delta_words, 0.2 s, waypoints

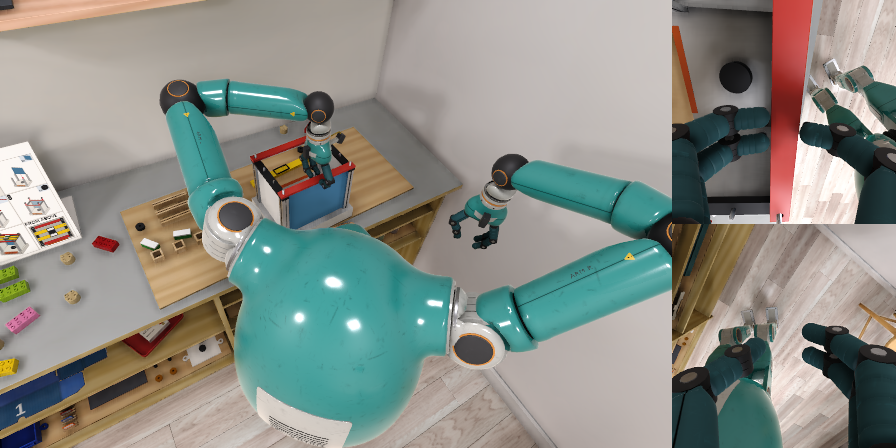R 387 737 541, 0 100 3, 93 1 -37, 31, tips 0 -25 145, 12 23 147, -12 23 147. L 10 767 735, 3 100 -3, 56 -4 -83, 23, tips 0 21 129, 12 -19 130, -12 -19 130. Base. Camera 1001, 6 79 61, 100 -8 0

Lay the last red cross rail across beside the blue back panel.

R right 0 close 1t500501500i500499500m500499499 L right 0 tipaway 0 open 5t500503500i500498500m500498500 B500500500
